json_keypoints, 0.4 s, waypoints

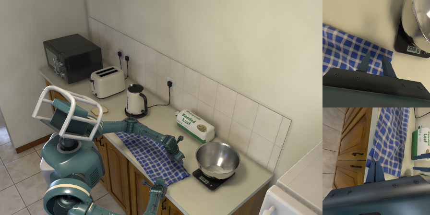R 441 132 24, 16 75 -64, 30 58 76, 2. L 558 257 89, 33 24 -91, 59 -81 0, 34. Camera 351 -957 1321, 6 82 -57, 100 -6 2
{"right": {"points": [422.6, 41.4, 100.8, 438.1, 125.6, 16.1, 444.5, 138.3, 32.7]}, "left": {"points": [518.8, 227.8, 198.6, 573.7, 234.8, 88.8, 542.2, 278.5, 89.0]}}

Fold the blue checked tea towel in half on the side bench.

{"right": {"points": [421.3, 41.3, 99.9, 437.0, 126.0, 15.8, 442.9, 137.7, 31.0]}, "left": {"points": [518.7, 228.0, 198.6, 573.6, 234.8, 88.7, 542.2, 278.5, 88.9]}}
